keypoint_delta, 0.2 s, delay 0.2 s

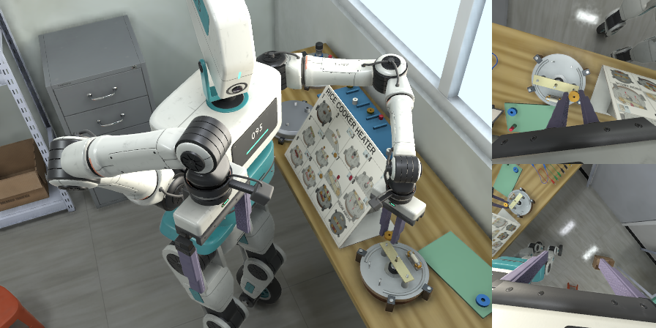R -87 749 507, 0 100 0, -54 0 -84, 128. L 313 1170 835, 0 100 1, -68 -1 73, 25. Base. Camera 1299, -4 72 69, 100 6 0

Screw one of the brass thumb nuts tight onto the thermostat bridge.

R500500500 L498515500504500494497499501
